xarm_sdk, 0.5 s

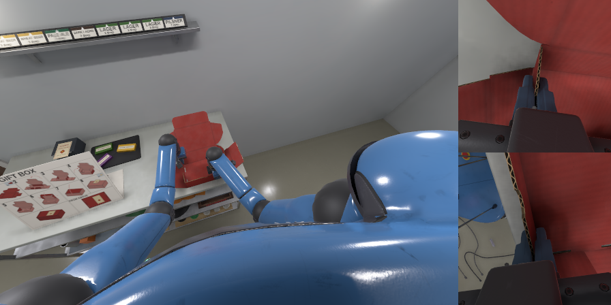R 450 -57 39, -2 1 -100, 100 1 -2, 7. L 591 121 60, 8 -2 -100, -3 -100 2, 7. Base. Head -17 58. Camera 96 -20 846, 51 -16 -85, -29 -96 0
right.set_servo_cartesian([450.0, -57.5, 38.9, -178.6, -0.9, 90.4])
right.set_gripper_position(65)
left.set_servo_cartesian([590.8, 121.2, 59.7, 179.1, -4.8, -1.7])
left.set_gripper_position(64)
base.move(0.0, 0.0, 0.0)
head.move(-17.1, 57.8)

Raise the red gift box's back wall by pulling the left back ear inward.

right.set_servo_cartesian([452.0, -56.6, 36.9, -179.0, -0.8, 89.8])
right.set_gripper_position(0)
left.set_servo_cartesian([579.5, 120.7, 56.5, 179.2, -15.8, -0.5])
left.set_gripper_position(0)
